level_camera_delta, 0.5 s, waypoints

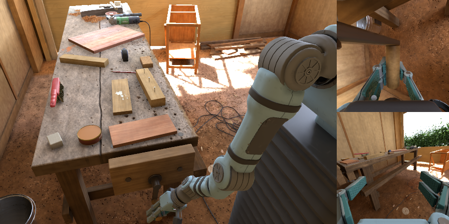R 649 619 874, -81 7 58, 58 11 81, 120. L -51 882 510, -59 81 2, 79 57 21, 24. Camera 1449, 0 60 80, 100 0 0

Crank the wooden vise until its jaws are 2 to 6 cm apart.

R501500500500500500500 L508499502500500500525
